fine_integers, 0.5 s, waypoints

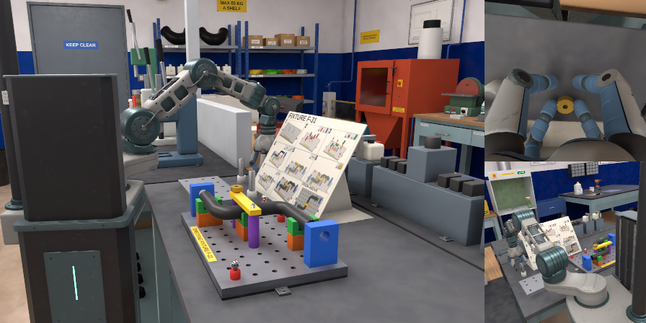R 381 -528 19, 0 0 -100, -44 -90 0, 41, tips 0 -29 157, 29 0 157, 0 31 158, -31 0 158. Base. Camera -1079 -319 401, 97 -7 -22, -8 -100 -1
38080,-52795,1889,-30593,7082,81,4090,0,-2895,15728,2873,0,15746,0,3095,15835,-3089,0,15828,0,0,0

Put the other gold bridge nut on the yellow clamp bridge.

37858,-51726,7678,-30724,7109,-252,2548,0,-2934,15740,2921,0,15761,0,2578,15629,-2689,0,15673,-3,0,-3
